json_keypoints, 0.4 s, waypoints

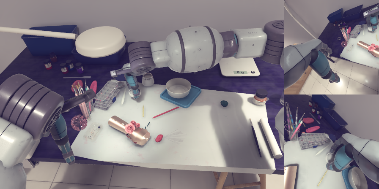R 856 -159 74, 1 0 -100, 93 -37 1, 44, tips 22 24 153, 30 88 154, 5 88 155. L 663 204 229, 0 0 -100, -100 0 0, 103, tips 22 4 153, 30 -119 155, 6 -120 154. Camera 217 230 687, 63 -42 -65, -62 -78 -9
{"right": {"points": [855.1, -158.6, 194.0, 826.7, -147.2, 73.7, 885.6, -171.0, 74.3], "thumb": [21.8, 24.4, 153.3], "index": [30.0, 88.5, 154.3], "middle": [5.5, 88.1, 154.6]}, "left": {"points": [663.0, 204.3, 349.4, 601.5, 204.2, 229.4, 724.5, 204.3, 229.4], "thumb": [21.8, 3.8, 153.3], "index": [29.8, -119.0, 155.0], "middle": [5.9, -120.3, 154.4]}}

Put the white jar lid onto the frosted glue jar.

{"right": {"points": [819.2, -163.1, 236.8, 802.8, -162.9, 115.5, 851.5, -162.7, 118.7], "thumb": [22.5, 36.5, 151.2], "index": [29.8, 80.9, 152.8], "middle": [5.8, 84.1, 153.4]}, "left": {"points": [662.4, 204.2, 349.4, 612.8, 204.3, 229.4, 712.4, 204.3, 229.5], "thumb": [21.7, -8.4, 153.7], "index": [29.7, -110.5, 154.9], "middle": [5.9, -110.9, 154.4]}}
